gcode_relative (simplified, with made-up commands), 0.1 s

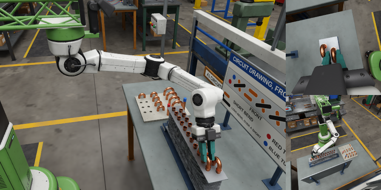R 800 -392 208, 0 -48 -88, -100 0 0, 21. Base. Camera 426 -890 856, 20 81 -55, 97 -22 2

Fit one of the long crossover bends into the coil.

G91 G1 X0.3 Y4.4 Z11.2 A0.0 B0.0 C0.3 S21.0
